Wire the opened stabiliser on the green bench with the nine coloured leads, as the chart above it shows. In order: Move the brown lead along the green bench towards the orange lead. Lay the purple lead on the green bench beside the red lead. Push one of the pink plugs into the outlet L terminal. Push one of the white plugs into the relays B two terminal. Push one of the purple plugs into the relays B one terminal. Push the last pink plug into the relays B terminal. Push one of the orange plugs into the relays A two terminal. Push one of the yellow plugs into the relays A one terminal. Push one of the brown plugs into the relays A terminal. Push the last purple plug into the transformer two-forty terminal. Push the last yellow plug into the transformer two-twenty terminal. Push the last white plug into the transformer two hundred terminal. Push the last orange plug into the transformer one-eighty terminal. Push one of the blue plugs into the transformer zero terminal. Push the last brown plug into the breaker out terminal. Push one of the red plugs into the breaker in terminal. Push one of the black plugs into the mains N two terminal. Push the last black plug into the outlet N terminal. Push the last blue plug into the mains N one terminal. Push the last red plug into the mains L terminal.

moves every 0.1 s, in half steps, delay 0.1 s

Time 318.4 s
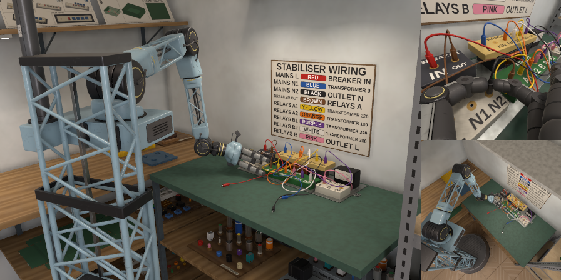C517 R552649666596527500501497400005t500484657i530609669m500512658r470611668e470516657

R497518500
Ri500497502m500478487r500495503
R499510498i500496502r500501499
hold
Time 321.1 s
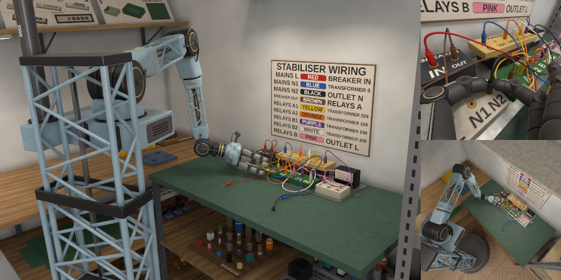C517 R552650666596527500501497400010t500482657i530608669m500514659r470609669e470517657

Ri500513490m500509501r500513490
Rt500497500m500503500
hold
Rm500499500
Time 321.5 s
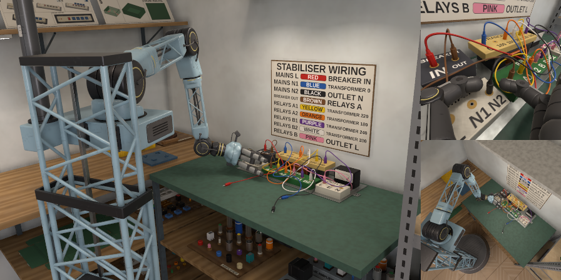C517 R551649666596527500501497400026t500474658i530623659m500524660r470624658e470516657

Ri500502498
R500498500
R496496501i500502498
R488494501t500501500i500503497
R474488502
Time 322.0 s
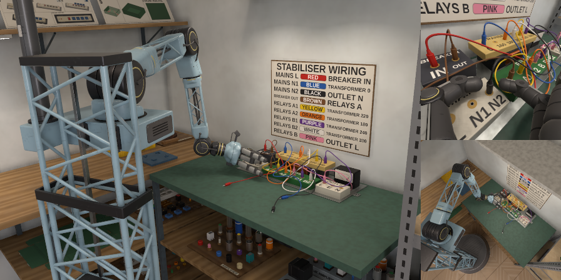C517 R551649666596528500501497400026t500474658i530622659m500523660r470624658e470516657

R460482510
R453476524
R445472537
R439466549
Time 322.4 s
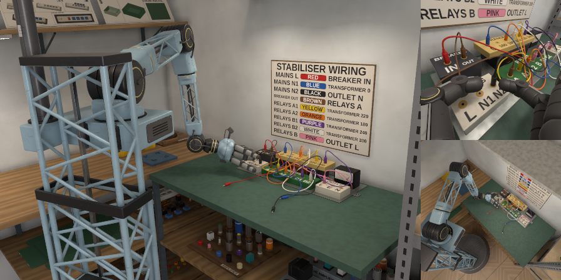C517 R543645670596528500501497400025t500475658i530622659m500523660r470624658e466512658

R446464534500500503500
R464464500499496511500
R489470456497486522500
R504476429496476534500
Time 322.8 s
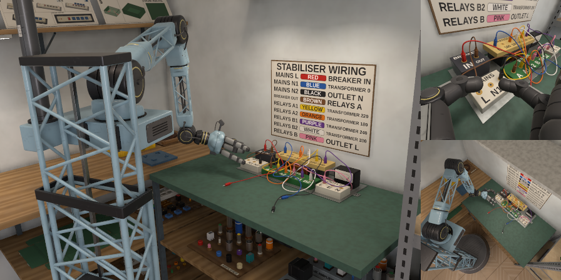C517 R533638673595533502503496400025t500475658i530622659m500523660r470624658e460503657

R509484417494470542500
R511490413490468543500
R513494412487468543500
R514496413486468541500
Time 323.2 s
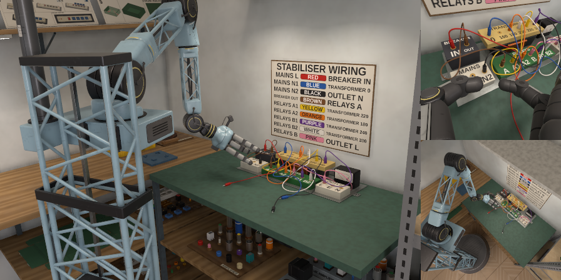C517 R534636657580557518526494404025t500475658i530622659m500523660r470624658e471483645

R516496412486470538500
R516498409482470536500
R516502409481470535500
R516502409481470535500
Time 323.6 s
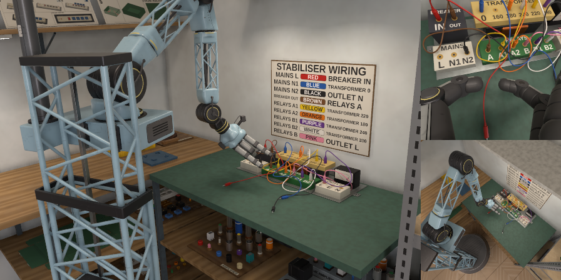C517 R537635640558577525548492412025t500475658i530622659m500523660r470624658e489468625

R520504401478470534500
R522506395473468534500
R523508392468466534500
R523510389466466534500
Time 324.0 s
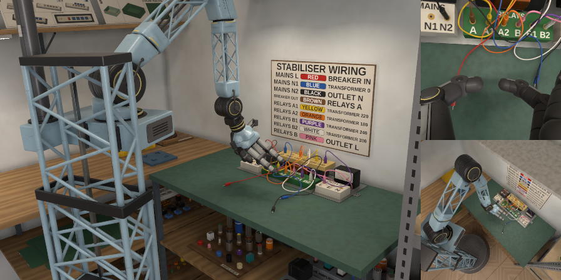C517 R541637617531593518570491429025t500475658i530622659m500523660r470624658e506458599

R525512385463464534500
R525514385460462530500
R524516391457462526500
R522520397454464523500
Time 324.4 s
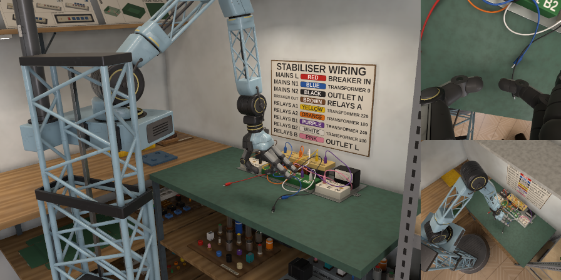C517 R545640596511599500586490449025t500475658i530622659m500523660r470624658e512458589

R521524403453466518500e509546554
R523528405457470513500
R520534414468476507500
R513538435481486505500
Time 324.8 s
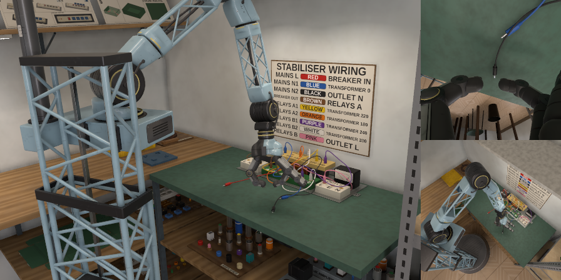C517 R549645575503596473596489474025t500475658i530622659m500523660r470624658e515466596

R507530460
R504516479
hold
R498500501499500498500
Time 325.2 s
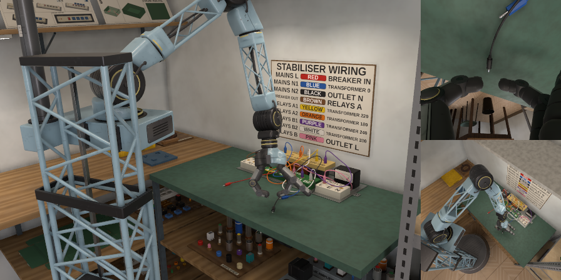C517 R551650567503595468597489478025t500475658i530622659m500523660r470624658e518473600

hold
R500500500
hold
R502500499
R502502499
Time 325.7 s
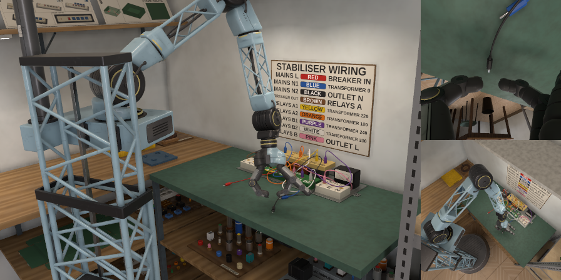C517 R550650568503595468597489478025t500475658i530622659m500523660r470624658e518473601

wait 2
R500500500
hold
R501504502
R504528505500504500500
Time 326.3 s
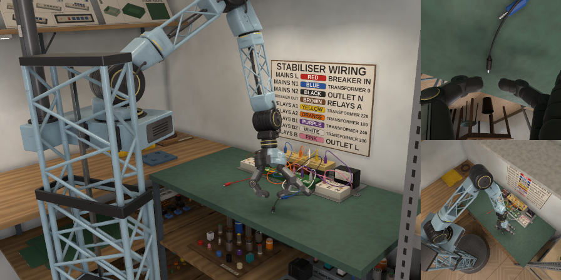C517 R551651568504595468597489478025t500475658i530622659m500523660r470624658e518474601

R506552511500508500500
R506554508
R502538503
R499520498
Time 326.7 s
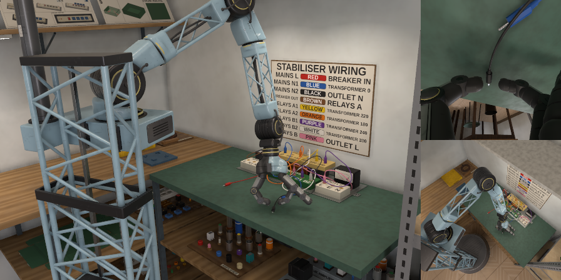C517 R552659569502594467596489474025t500475658i530622659m500523660r470624658e521482603

R498512501
hold
R500502500
hold
